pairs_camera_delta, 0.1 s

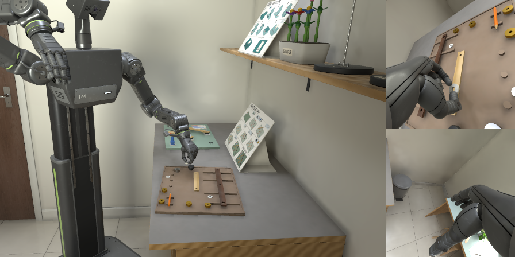R -361 -135 813, -3 95 30, 74 22 -63, 81, tips 13 -10 103, 18 89 104, 3 90 105, -11 90 102, -24 88 86. L -25 162 1414, -4 95 30, -61 -26 75, 6, tips 15 -25 91, 15 -51 92, 5 -37 56, -9 -34 50, -18 -34 45. Base. Camera 657, 3 -95 -30

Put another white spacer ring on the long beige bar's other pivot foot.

R: position x=+0 y=+0 z=+0 rotation rx=-0.1 ry=+0.0 rz=+0.1 | L: position x=+16 y=-24 z=+76 rotation rx=+0.8 ry=-16.0 rz=-5.1 grip=-6 thumb thumb_x=+1 thumb_y=-3 thumb_z=-1 index index_x=+0 index_y=+2 index_z=-1 middle middle_x=+0 middle_y=+0 middle_z=+1 ring ring_x=+0 ring_y=+0 ring_z=+0 little little_x=+0 little_y=+0 little_z=+0 | base forward=+0 left=+0 turn_left=+0.0
